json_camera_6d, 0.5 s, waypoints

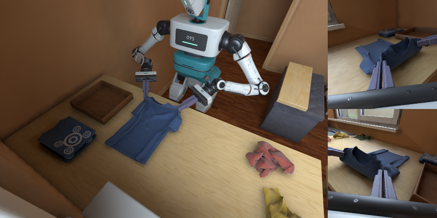R -104 -75 970, 4 88 -48, -100 3 -3, 4. L 83 -4 901, -85 52 -11, -46 -63 62, 4. Base. Camera 690, 0 -70 -71
{"right": {"position": [-0.104, -0.075, 0.970], "rotation": [0.006, -0.478, -0.879, -0.999, 0.034, -0.025], "gripper": 0.004}, "left": {"position": [0.083, -0.004, 0.901], "rotation": [-0.255, -0.579, -0.774, -0.461, -0.631, 0.624], "gripper": 0.004}, "base": [0.000, 0.000, 0.000]}

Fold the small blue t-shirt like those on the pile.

{"right": {"position": [-0.096, -0.072, 1.002], "rotation": [0.002, -0.569, -0.822, -0.999, 0.025, -0.020], "gripper": 0.000}, "left": {"position": [0.096, 0.002, 0.932], "rotation": [-0.162, -0.632, -0.758, -0.471, -0.625, 0.622], "gripper": 0.005}, "base": [0.000, 0.000, 0.000]}
